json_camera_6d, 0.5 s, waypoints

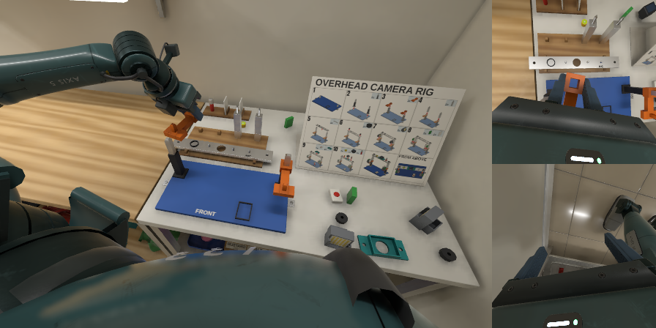R 366 695 584, 1 66 75, -97 20 -16, 110. L -145 -136 544, 21 23 95, 90 32 -28, 31. Base. Head 26 49. Camera 1328, 0 -66 -75
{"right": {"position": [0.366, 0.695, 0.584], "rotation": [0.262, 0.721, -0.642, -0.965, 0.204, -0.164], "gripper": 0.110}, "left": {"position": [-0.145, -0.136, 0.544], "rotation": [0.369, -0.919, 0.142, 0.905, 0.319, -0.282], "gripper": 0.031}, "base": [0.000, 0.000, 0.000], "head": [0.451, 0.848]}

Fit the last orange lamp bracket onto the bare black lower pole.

{"right": {"position": [0.367, 0.695, 0.584], "rotation": [0.260, 0.722, -0.641, -0.965, 0.202, -0.164], "gripper": 0.110}, "left": {"position": [-0.144, -0.136, 0.543], "rotation": [0.368, -0.919, 0.142, 0.906, 0.319, -0.279], "gripper": 0.000}, "base": [0.008, -0.013, 0.212], "head": [0.450, 0.848]}
